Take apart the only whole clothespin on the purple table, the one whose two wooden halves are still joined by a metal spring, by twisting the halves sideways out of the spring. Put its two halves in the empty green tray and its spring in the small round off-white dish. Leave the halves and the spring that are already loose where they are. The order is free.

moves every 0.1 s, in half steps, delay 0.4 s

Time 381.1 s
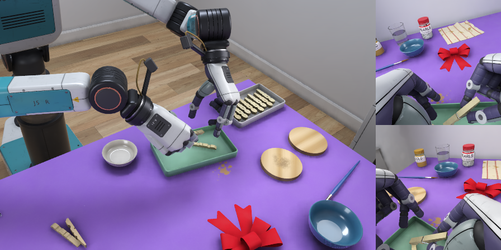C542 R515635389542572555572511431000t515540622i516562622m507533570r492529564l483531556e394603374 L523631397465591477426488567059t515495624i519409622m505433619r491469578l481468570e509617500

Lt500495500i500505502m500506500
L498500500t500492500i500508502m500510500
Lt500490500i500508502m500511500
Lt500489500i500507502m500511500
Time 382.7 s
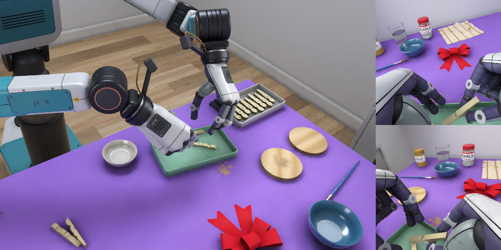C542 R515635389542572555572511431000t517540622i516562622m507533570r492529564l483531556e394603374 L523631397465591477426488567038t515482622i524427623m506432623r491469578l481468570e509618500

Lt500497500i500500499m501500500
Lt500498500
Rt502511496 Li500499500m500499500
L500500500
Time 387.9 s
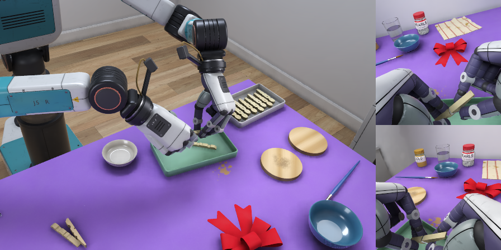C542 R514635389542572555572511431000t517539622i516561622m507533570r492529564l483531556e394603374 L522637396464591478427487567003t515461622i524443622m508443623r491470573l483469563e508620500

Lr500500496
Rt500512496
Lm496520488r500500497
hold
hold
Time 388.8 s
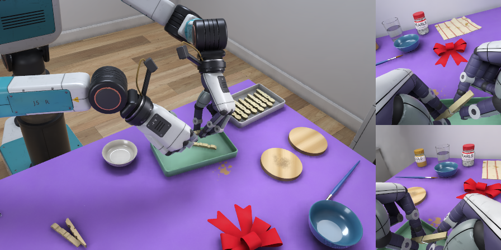C542 R515635389542572555572511431000t516540622i516561622m507533570r492529564l483531556e394603374 L521637396464591478427487567003t516461622i522443622m508443623r492472566l483470557e508620500

R500498500t500503499i500497500m500501506r499501504l501500506
R498496500t499501499i500499500m500501507r500501504l500500506
R498494500m500502507r500501504l500501506
R498494498m500501506r500501504l500501506
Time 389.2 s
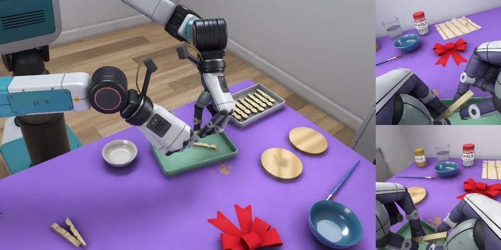C542 R515635389542572555572511431000t516539622i516562622m507533571r492529564l483531557e394603374 L521637396464591478427487567003t516461622i522443622m508444623r492472565l483470557e508620500

Rt500502500m500501505r500500503
Rr500500502
Rl500501502
Rm500501502 Lt504466480i499514495m497520488r500499497l500499500
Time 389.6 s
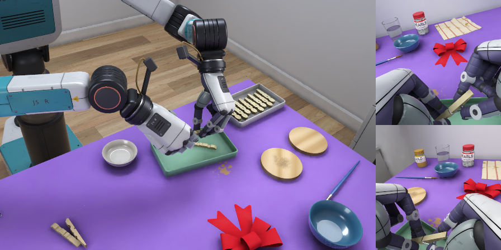C542 R514634389542572555572511431000t515539622i516563622m507534579r492530572l482531564e394603374 L521637396464591478427487567003t516461622i522443622m508444623r492472565l483470557e508620500

Rt501505498i501497499
Rt501509496i501492498m500500501r500500499l501500500
Rt502514494i502487497m500499496r500499496l501499497
Ri502486497l502500496
Rt501513495m500499496r500499496l502500496
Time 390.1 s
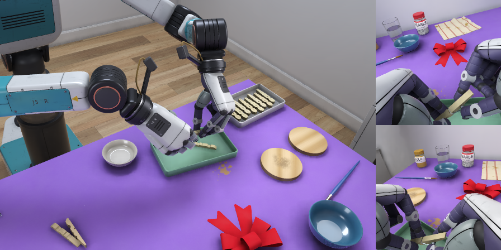C542 R514634388542572555572511431000t515538623i516563622m507535582r492530575l482532567e394603374 L521637396464591478427487567003t516461622i523443622m507444623r492471565l483469556e508620500

Rt501514495m500499496r500499496l502500496 Li498513496
Ri502488497m500499496r500499496l501500496
Rt502515494m500499496r500499496l500499496
Rm500499496r500499496l500500497
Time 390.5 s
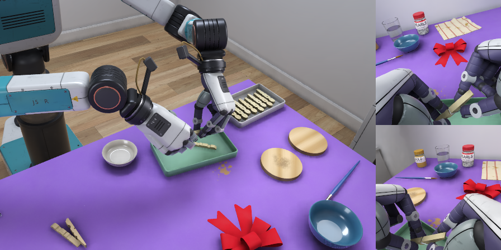C542 R514634388542572555572511431000t516539622i516561622m507534579r492530572l483531564e394603374 L521637396464591478427487567003t515461622i523443622m506444623r492471564l483469556e508620500

R498500500504502496500i501489497m500499496r500500496l500500498
R498502500509502493500m500499496
R496504500511502489500
R496504498515502487500t502514494m500500498r499500497
R496506498517502486500
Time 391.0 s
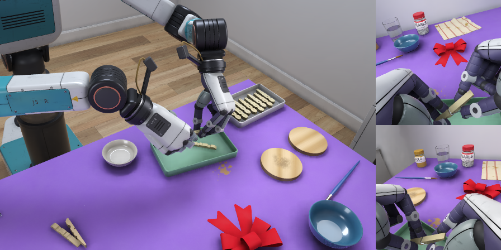C542 R514634388542572555572511431000t515539622i517560622m507533575r492528567l483531559e394603374 L521637396464591478427487567003t515462622i524443622m506444623r492471564l483469556e508620500

R498508500517502486500
R498506500518502484500
R496506498516504483500
R496508500515504485500
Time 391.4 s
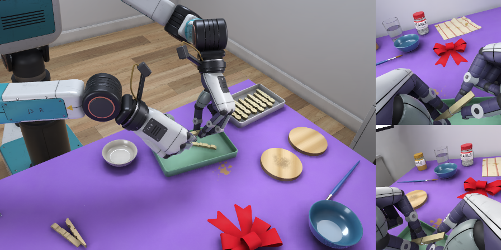C542 R514634388547566559571511431000t515539622i516560622m507532571r492528565l483531557e391607374 L521637396464591478427487567003t515462622i524444622m506444623r492471564l483469556e508620500

R498506500515502487500e490518503
hold
R500500500502500498500
R500500502
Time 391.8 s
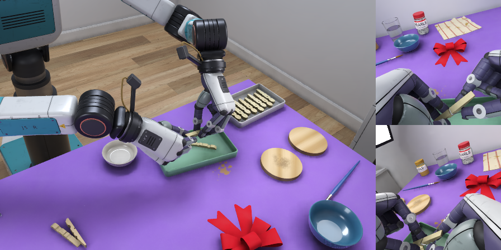C542 R514636388556549566571512431000t516539622i516560622m507533570r492528564l483531557e387614375 L521637396464591478427487567003t515462622i524443622m506444623r492471564l483469556e508620500

hold
hold
hold
Rt503522490i503482494r500501499
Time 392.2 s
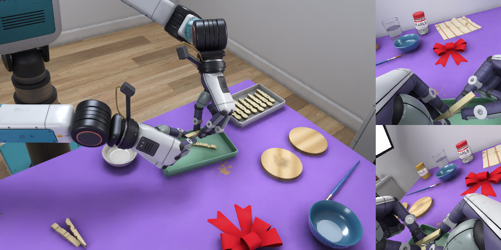C542 R514636388559542569571513431000t516539622i516560622m507533570r492528564l483531557e386616375 L521637396464591478427487567003t515462622i524443622m506444622r492471564l483469556e508620500

Rt504527486i504476491
hold
Rt504528486i504474490
Rl501500500
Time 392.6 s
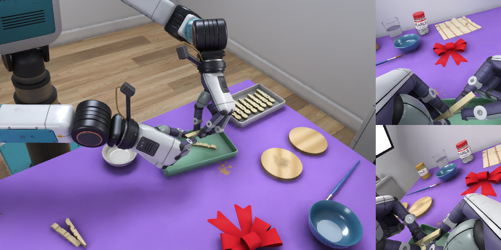C542 R514636388559542569571513431000t516539622i516560622m507533570r492528564l483531557e386616375 L521637396464591478427487567003t515462622i524443622m506444622r492471564l483469556e508620500

hold
hold
L500500500496500504500
L500500502491500507500
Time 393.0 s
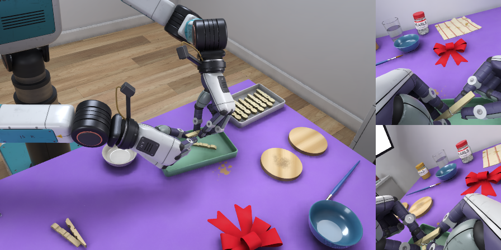C542 R514636388559542569571513431000t516540622i518561622m507533570r492529564l483531557e386616375 L521637396464591478427487567003t515462622i524443622m506444622r492471564l483469556e508620500

L500502502489498511500
L500502502487498511500
L498502502487500511500
R498498502502498500500 L498502502489500509500t504466481i497512496
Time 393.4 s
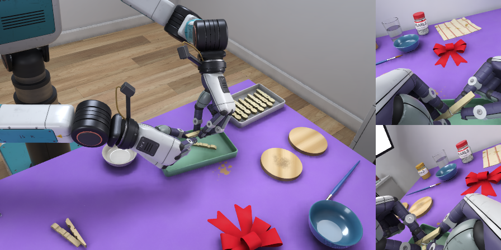C542 R514636388559542569571513431000t516541622i517561622m507533570r492529564l483531557e386616375 L521637395462589476427487567003t515462622i524443622m506444622r492471564l483469556e508620500

R498498502502496500500 L500500500493498505500
R498500502502496502500 L500498500
R498500504502494502500
R498498504504492502500
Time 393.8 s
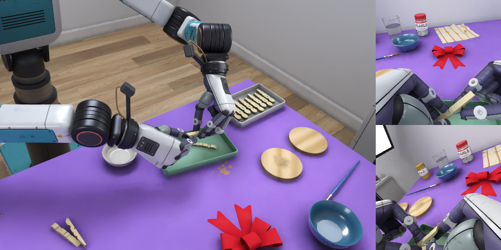C542 R514636388559542569572513431000t516541622i517561622m507533570r492529564l483531557e386616375 L521637396456584468428488568003t515462622i524443622m506444622r492471564l483469556e507623503

R498500504504492502500
R498500504504492502500
R496500504504492504500
R496498504504492502500
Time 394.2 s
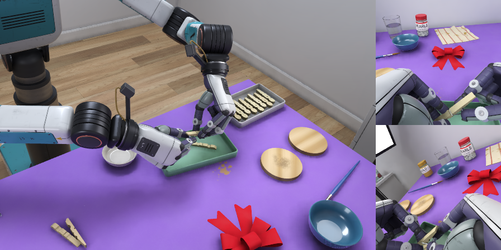C542 R513636389556541572574515434000t516541622i517562622m507533570r492529564l483531557e386616375 L521637395455582466427488568003t515462623i523444622m506444622r492471564l483469556e507624504

R498498504
hold
Rt503521488
Rt502516492i502484494
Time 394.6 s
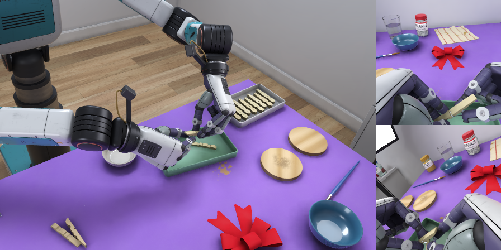C542 R513636389551540576577518439000t516541622i517562622m507533570r492529564l483531557e387616376 L521637396454582466427488568003t514462623i523444621m506444622r492471564l483469556e507624504

Rt501511495i501490497m500500501l501500502 L498498498498500502500
R500498502t501507497i501494498m500500503r500501501l501500504 L498498500493500505500
R500496502t501508496i501492497m500500504r500501502l501500505 L498496500491500509500
R500494504t502510495i502491497m500500504r499500502 L500496500487500513500
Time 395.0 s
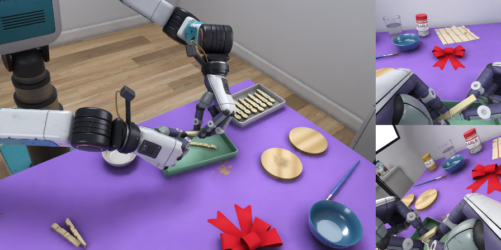C542 R512636389550539577578519440000t515546620i517555621m507533571r492529564l483531557e387617376 L521637396455583466427488568003t514462623i523444621m506444622r492471564l483469556e507624504

R500496502t502512495i502490497m500500504 L500496500487500511500
R502498502t502513494i502489496m500500503
Rt502515494i502486495
Rt502518493i502484494m500500502r500500498l501500500
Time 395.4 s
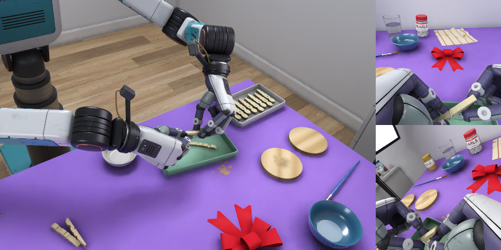C542 R512635389550539577578519440000t515545620i517555621m507533572r492530567l483531560e387617376 L521637395451579462428488568003t514462623i523444621m506444622r492471564l483469556e506625505

Rt502517493m500499501
R496496498t501510495i501490496m500500502r500500499l500500502
R495494493t501495499i500502500m500501509r500500503l501500504
R495492493500508498500t500483501i499511502m500501508r500500506l500501508 L500498502491500509500
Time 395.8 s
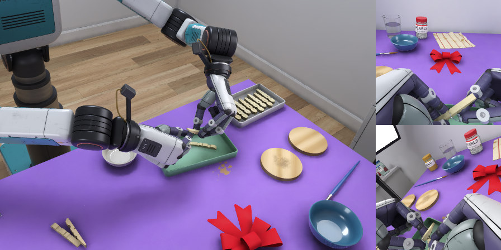C542 R513635389550539577578519440000t515545621i518555621m507533573r492529568l483531560e388616376 L521637395448575459428488569003t514462623i523444621m506444622r492471564l483469556e505626507

R496492496500516496500t500482501i498512502m500502512r499502509l500501506 L502498502480500518500
R498490500499518494500 L504498504476498522500t506465480m499520488
R498490500499516494500m500502506r500501503l500501502 L502498504476498520500
R498492502500510496500t500498500r500501501l500501504 L500498502485500513500
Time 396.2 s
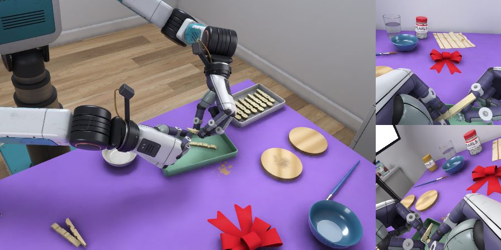C542 R512634388550539577578519440000t516543621i517556621m506534576r492529570l483531562e387616376 L521636395448574458429488569003t514462623i523444621m506444622r492471564l483469556e505626507

Rm500501501 L500498500493500505500
R500498500500502500500 L500498500
hold
hold
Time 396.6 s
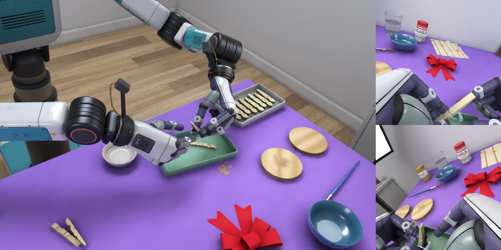C542 R512632388561538570570515431009t515527622i515567623m506536586r491531578l483532568e383615374 L521636396438558447430489570003t514462623i523444621m505444622r492471564l483469556e502631510

R502502504t500501500
R505502509502498502500t500502500i500499500
R507502509t501509498i502491499m500499498r500499497l500500499
R507502509502500502500t500502500i500498500m499500500r500500499l500500501
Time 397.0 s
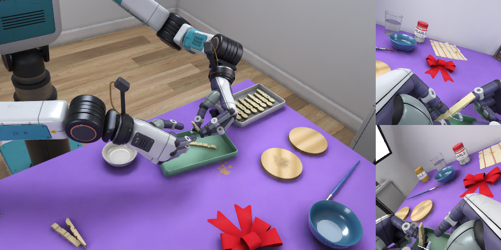C542 R512632388562537569569515430010t515527622i515568623m506537587r491532579l482532570e383616374 L521636395437556446430489570003t514462623i523444621m505444622r492471564l483469556e502632511

R505504509502500504500t500506499i501494499m500499499r500499498l500501500
R505502509t499497501i499503500m500500501r500500501l500500501
Rr500499500
Rr499500500l500500501
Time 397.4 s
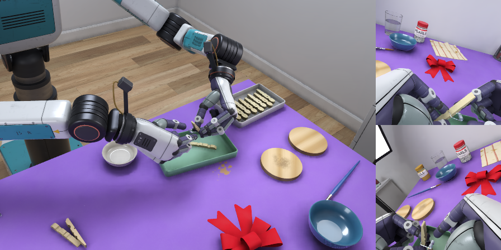C542 R513633389561537570570517430003t516531621i516563622m506536586r491531578l482532569e384616374 L521636395437556446430489570003t514462623i523444621m505444622r492471564l483469556e502632511

Rr500500499
hold
Rt500502500i500504501
R498500504496510500500t500505500i500501500
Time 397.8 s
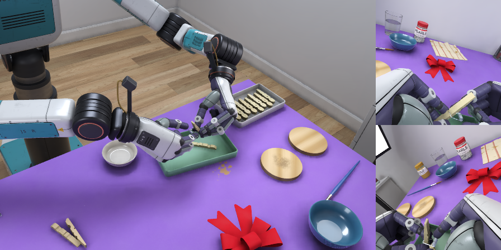C542 R514633391560538570570518431005t515530622i515565622m506536587r491531579l482532570e386616375 L521636395437556446430489570003t514462623i523444621m505444622r492471564l483469556e502632511

R497500506492518497500t500505500i500499500
R498498504494514497500t500505500i500496500e494512503
R500496500t500504500i500499500
Rt500504500i500498500
Rt500503500i500497499
Rt500504500i501495499
